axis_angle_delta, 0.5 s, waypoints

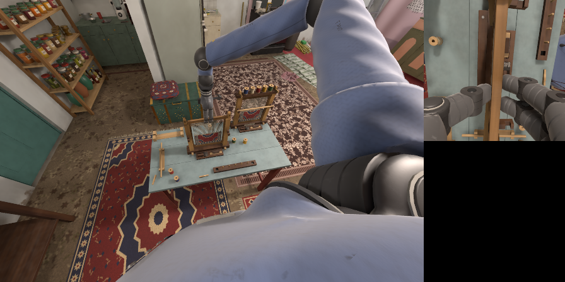R 733 -265 355, -3 0 -100, -98 22 3, 6, tips 0 -13 177, 15 16 178, -15 16 177. Base. Head -23 53. Camera 126 -35 995, 54 -23 -81, -40 -92 0

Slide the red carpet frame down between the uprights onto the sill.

position: -0.1 -0.1 -3.0; rotation: 0.14 -0.39 0.91 0.6; gripper: 0.0; thumb: 0.0 2.1 -1.0; index: 0.0 -2.1 -0.9; middle: 0.0 -1.9 -0.8
base: 0.0 0.0 0.0
head: 0.1 0.0
